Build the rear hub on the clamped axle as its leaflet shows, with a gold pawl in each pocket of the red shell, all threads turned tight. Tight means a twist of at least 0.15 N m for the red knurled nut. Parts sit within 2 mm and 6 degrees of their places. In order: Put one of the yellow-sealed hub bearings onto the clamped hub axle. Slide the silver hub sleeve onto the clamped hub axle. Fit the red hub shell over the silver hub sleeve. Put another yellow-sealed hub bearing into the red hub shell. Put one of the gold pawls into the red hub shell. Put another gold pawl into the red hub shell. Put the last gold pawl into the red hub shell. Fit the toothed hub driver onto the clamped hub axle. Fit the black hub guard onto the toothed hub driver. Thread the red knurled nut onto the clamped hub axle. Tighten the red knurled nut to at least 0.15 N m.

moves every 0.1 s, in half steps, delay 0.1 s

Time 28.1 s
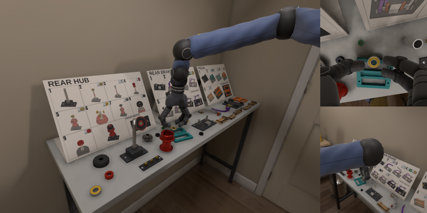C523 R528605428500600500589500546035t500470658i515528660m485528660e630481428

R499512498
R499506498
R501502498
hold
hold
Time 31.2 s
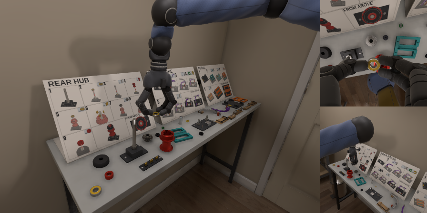C523 R502574396500600501589500546021t500477659i515519659m485521660e606463417

R441456422
R453470435
R464484450498500501500
R478496467t500506497
R488498481i500497499m500495498
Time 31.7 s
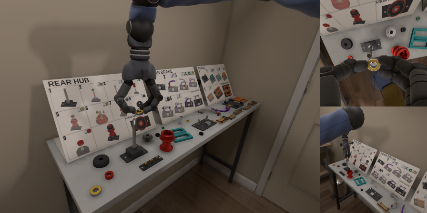C523 R488566378500600500589500546021t500477659i515519659m485521660e591454407

R495498489
hold
hold
hold
hold
R498504509499500502500
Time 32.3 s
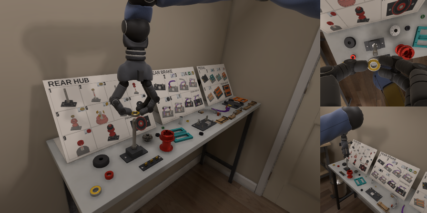C523 R486566376500600500589500546021t500477659i515519660m485521660e588454406

R495512518497500505500
R496518520t500505497
R498518513
R499514504
R499508498
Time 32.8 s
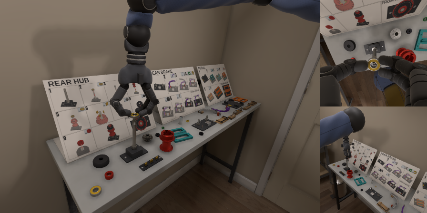C523 R485570380498600498589503546021t500477659i515519660m485521660e590457408

R501506496
R503506497
R501510498
R501516498e491508498
R501530498
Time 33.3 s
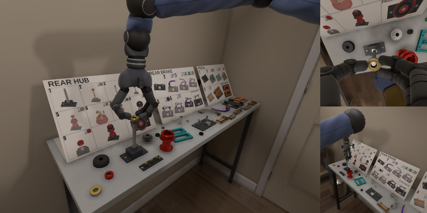C523 R485573380498600499589503546021t500477659i515519660m485521660e589459408

R501542498m500495497
R501552498
R501552498
R501550498
R501550498
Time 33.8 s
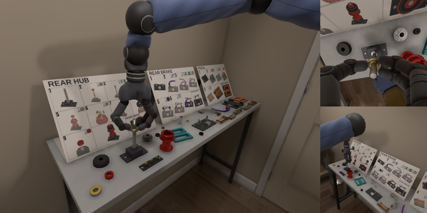C523 R485585380498600498589502546021t500477659i515519660m485521660e587464409

R501550498
R501550498e485526500
R501534498e489516499
R501518498t500506497m500494497e494516502
R503508497
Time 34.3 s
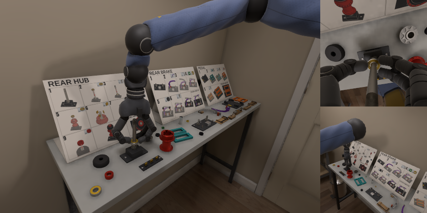C523 R485598380498600498589502546021t500477658i515519660m485521660e584470410

R503504497
R501500498
hold
hold
hold
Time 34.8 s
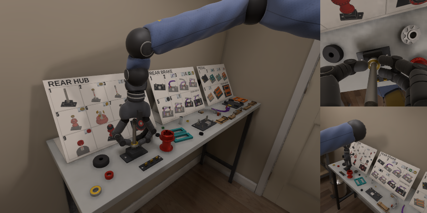C523 R485600380498600498589503546021t500477658i515519660m485521660e584472410

Rt500503499i500498500m500497499
Rt500501500i500499500m500499500
Rt500498500i500502500m500502500
Rt500497500i500503500m500503500
Rt500495500i500505500m500505500
Rt500496500i500507500
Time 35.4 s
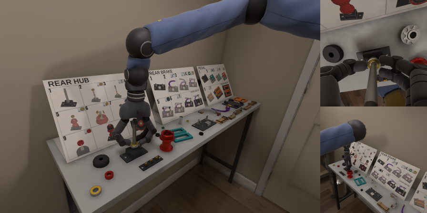C523 R485599380498600498589503546025t500475659i515521660m485523660e584472410

Rm500503500
hold
hold
hold
R500490500
R499474502
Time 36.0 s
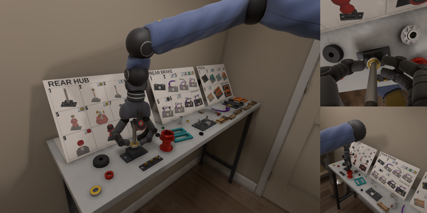C523 R485599380498600498589503546033t500472659i515527660m485527660e584472410

R498460515
R495454533
R503454553500498500500t500503500i500499500m500499500
R517456572502496499500t500505499i500498499m500497499
R538460585502496499500t500503500i500499500m500499500e545484518
